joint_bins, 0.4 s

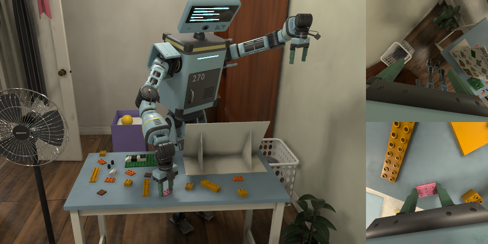R joints 73 53 -94 44 98 -59 -17, 469 -583 13, 0 0 -100, -9 100 0, 47. L joints 122 35 -81 68 98 -115 36, 530 281 512, 0 0 -100, 0 -100 0, 110. Torso joints 500. Base. Camera 1421 -1270 828, -71 59 -38, 64 77 0

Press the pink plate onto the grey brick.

133 144 125 160 119 128 146 86 128 128 128 129 128 128 129 255 128 128 128 128
